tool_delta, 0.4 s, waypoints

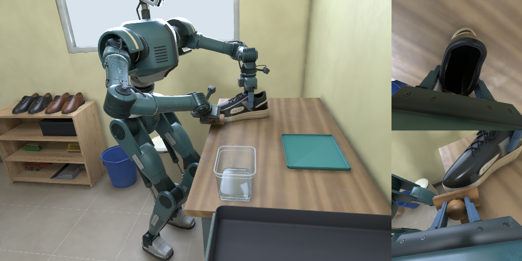R 34 473 1151, 23 61 76, 95 4 -32, 37. L 209 442 1239, 0 100 1, 8 1 -100, 70. Base. Camera 517, -3 42 91, 100 7 0

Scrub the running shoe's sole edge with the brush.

R499513499499502500463 L502494500499500491491 B500500500
